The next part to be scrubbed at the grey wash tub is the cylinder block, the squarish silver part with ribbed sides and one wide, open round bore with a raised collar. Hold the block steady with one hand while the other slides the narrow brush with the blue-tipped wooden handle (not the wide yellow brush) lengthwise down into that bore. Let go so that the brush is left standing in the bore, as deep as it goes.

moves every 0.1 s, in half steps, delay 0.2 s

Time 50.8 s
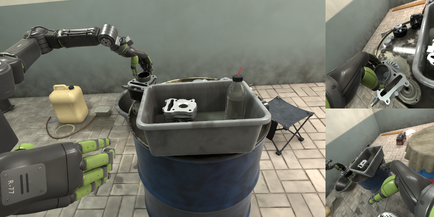C534 R458559312481555581598512515096t515488623i521606624m504606625r487607622l472604602e414581219 L471602469511599489429500430054t515489625i521420626m504421626r488427622l472412610e371556469

L493494457496504505500
L494496458498504503500
L497498465497504500500
L498502473
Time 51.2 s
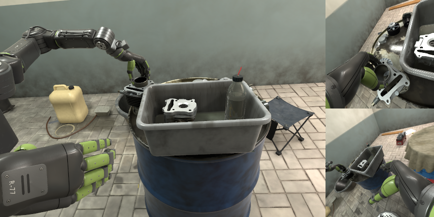C534 R459559312481555581598512515096t515488623i521606624m504606625r487607622l472604602e414581219 L468603460509599487426497432054t515489625i521420626m504421626r488427622l472412610e370555469

L499504482499502502500
L498504489
L499502494
hold
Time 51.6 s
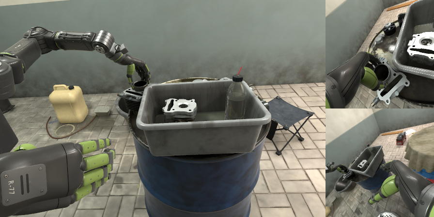C534 R458559312481555581598512515096t515488623i521606624m504606625r487607622l472604602e414581219 L469604455509599486425497434054t515489625i521420625m504420626r488427622l472412610e372556469

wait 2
L496500495
hold
L496506495t503476496i499514498m500509498
L496504495t501492500i500505500m500503500
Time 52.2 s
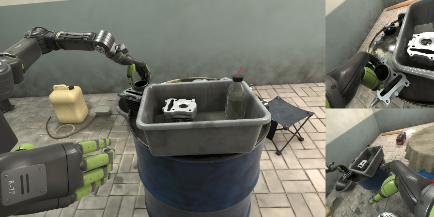C534 R458559312481555581598512515096t515488623i521606624m504606625r487607622l472604602e414581219 L469604455508599486425497434054t515489625i521420625m504420626r488427622l472412610e372556469

L496498495t500501500i500499500m500499500r500499500
Lt500504500i500497500m500497500r500496500l500497499
Lt500505500i500495500m500495500r500494500l500495498
Lt500509500i500490500m501490500r500486500l500492497
